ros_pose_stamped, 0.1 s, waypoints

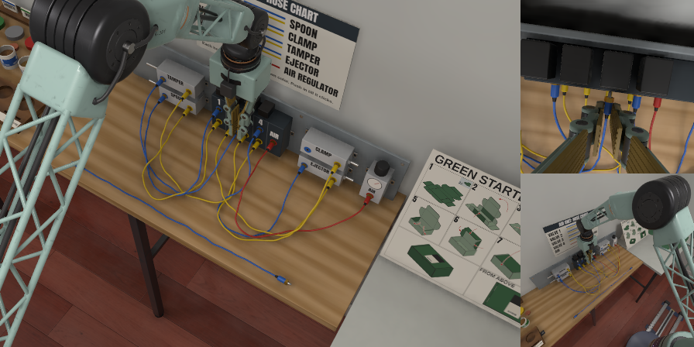R 883 -95 964, 0 0 -100, -10 -100 0, 11. Base. Camera 33 -484 2098, 54 20 -82, 42 -91 5
pose: {position: {x: 0.8832, y: -0.0948, z: 0.9642}, orientation: {x: 0.999, y: -0.049, z: -0.002, w: 0.001}}
gripper: {position: 0.0106}
base: {forward: 0.0000, left: 0.0000, turn_left: 0.000}

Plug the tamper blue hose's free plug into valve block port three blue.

pose: {position: {x: 0.8919, y: -0.0962, z: 0.9653}, orientation: {x: 0.998, y: -0.056, z: -0.003, w: 0.002}}
gripper: {position: 0.0000}
base: {forward: 0.0000, left: 0.0001, turn_left: 0.000}
